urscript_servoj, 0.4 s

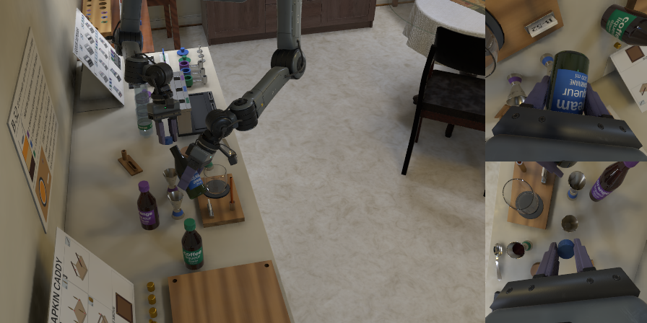R joints 1 13 -26 109 -57 -77 -140, 402 -75 176, 33 14 -93, 71 -69 15, 31. L joints 15 7 -22 78 -37 -47 -39, 558 34 141, 43 -42 -80, 87 -4 49, 61. Torso joints 756. Base. Camera 1776 506 1251, -76 -18 -62, -22 98 -3
servoj([0.0220, 0.2349, -0.4466, 1.9028, -0.9972, -1.3494, -2.4490]) # right
rq_move(171) # right
servoj([0.2681, 0.1209, -0.3869, 1.3565, -0.6379, -0.8209, -0.6770]) # left
rq_move(88) # left
set_torso([0.756])
set_base([0.000, 0.000, 0.0000])

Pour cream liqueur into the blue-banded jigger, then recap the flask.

servoj([0.1165, 0.3001, -0.4973, 1.6499, -0.6511, -1.0566, -2.4476]) # right
rq_move(201) # right
servoj([0.4743, 0.1104, -0.6224, 0.9720, -0.3380, -0.7112, -0.9086]) # left
rq_move(147) # left
